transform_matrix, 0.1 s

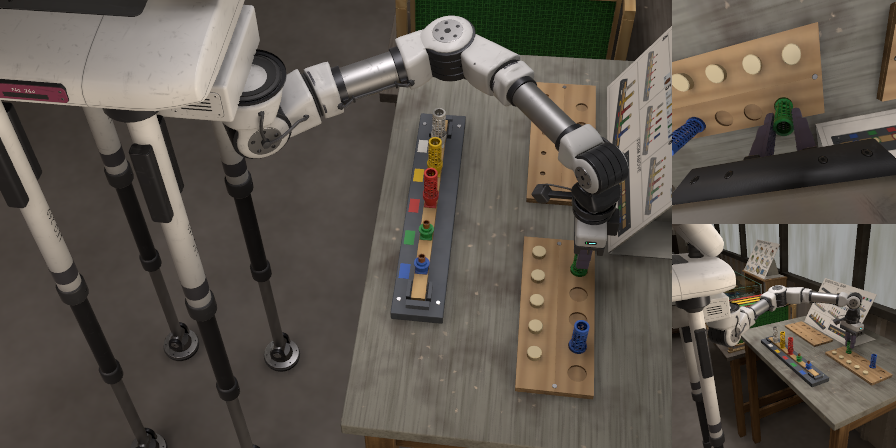R 820 -100 937, 0 0 -100, -2 100 0, 23. Base. Camera 683 -1177 2352, -16 60 -78, 98 18 -7
matrix: -1.000 -0.022 -0.004 0.820 -0.022 1.000 0.003 -0.100 0.004 0.003 -1.000 0.937; gripper: 0.023
base: 0.000 0.000 0.000

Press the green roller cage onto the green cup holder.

matrix: -1.000 -0.021 -0.004 0.818 -0.021 1.000 0.003 -0.100 0.004 0.003 -1.000 0.956; gripper: 0.013
